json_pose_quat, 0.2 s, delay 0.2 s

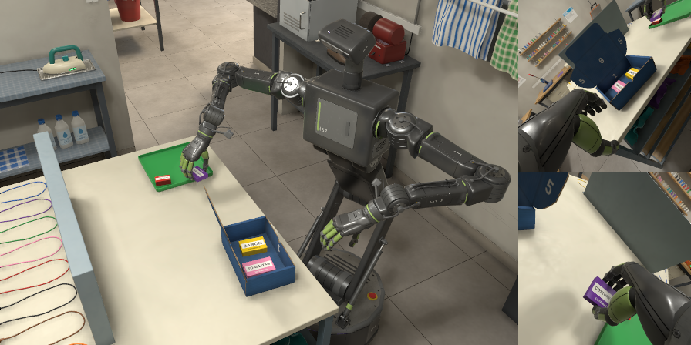R 430 -364 111, -1 -1 -100, 100 -5 -1, 45, tips 16 19 124, 21 80 125, 4 79 125, -13 77 121, -28 76 109. L 426 256 159, 12 -13 -99, -70 69 -17, 66, tips 15 -6 124, 21 -88 126, 4 -87 125, -13 -88 122, -27 -89 109. Base. Camera 1345 770 1180, -60 -54 -60, -67 74 0
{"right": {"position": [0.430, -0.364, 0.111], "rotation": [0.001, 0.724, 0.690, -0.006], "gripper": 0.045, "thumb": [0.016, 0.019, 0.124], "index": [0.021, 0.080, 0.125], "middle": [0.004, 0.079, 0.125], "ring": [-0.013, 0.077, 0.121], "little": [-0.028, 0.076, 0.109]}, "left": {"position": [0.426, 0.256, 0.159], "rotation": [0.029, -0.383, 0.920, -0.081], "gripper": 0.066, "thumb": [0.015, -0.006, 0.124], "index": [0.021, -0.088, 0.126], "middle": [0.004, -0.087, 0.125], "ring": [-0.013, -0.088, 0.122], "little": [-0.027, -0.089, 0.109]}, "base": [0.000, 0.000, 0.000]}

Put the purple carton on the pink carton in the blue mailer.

{"right": {"position": [0.426, -0.263, 0.119], "rotation": [-0.001, 0.632, 0.775, -0.004], "gripper": 0.030, "thumb": [0.016, 0.029, 0.122], "index": [0.021, 0.073, 0.124], "middle": [0.004, 0.076, 0.124], "ring": [-0.012, 0.074, 0.122], "little": [-0.028, 0.077, 0.109]}, "left": {"position": [0.427, 0.256, 0.159]}}
